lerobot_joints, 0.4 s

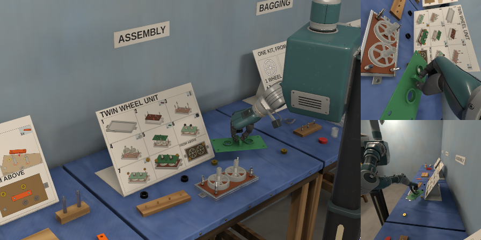R joints 0 67 -52 134 -4 -53 36, 341 -188 111, 22 -28 -94, 79 61 1, 0, tips 15 37 124, 16 56 125, 7 45 63, -10 42 56, -22 41 51. Torso joints 842. Base. Camera -258 1300 980, 44 -78 -45, -87 -50 1
{"j1.pos": -0.2, "j2.pos": 66.9, "j3.pos": -51.6, "j4.pos": 133.8, "j5.pos": -3.9, "j6.pos": -52.8, "j7.pos": 35.8, "grip.pos": 0, "thumb_x.pos": 14.8, "thumb_y.pos": 37.1, "thumb_z.pos": 124.2, "index_x.pos": 16.0, "index_y.pos": 56.4, "index_z.pos": 125.2, "middle_x.pos": 6.5, "middle_y.pos": 44.7, "middle_z.pos": 63.3, "ring_x.pos": -10.1, "ring_y.pos": 42.2, "ring_z.pos": 56.1, "little_x.pos": -21.7, "little_y.pos": 41.5, "little_z.pos": 51.3, "t1.pos": 841.9, "forward.pos": 0.0, "left.pos": 0.0, "turn_left.pos": 0.0}

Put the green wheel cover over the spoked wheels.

{"j1.pos": 11.1, "j2.pos": 57.4, "j3.pos": -62.2, "j4.pos": 135.6, "j5.pos": 5.6, "j6.pos": -53.1, "j7.pos": 13.3, "grip.pos": 0, "thumb_x.pos": 17.2, "thumb_y.pos": 54.7, "thumb_z.pos": 117.6, "index_x.pos": 19.3, "index_y.pos": 40.2, "index_z.pos": 118.6, "middle_x.pos": 6.5, "middle_y.pos": 44.1, "middle_z.pos": 63.7, "ring_x.pos": -10.6, "ring_y.pos": 41.8, "ring_z.pos": 56.6, "little_x.pos": -21.3, "little_y.pos": 41.5, "little_z.pos": 51.3, "t1.pos": 842.6, "forward.pos": -0.1, "left.pos": 0.1, "turn_left.pos": 0.0}
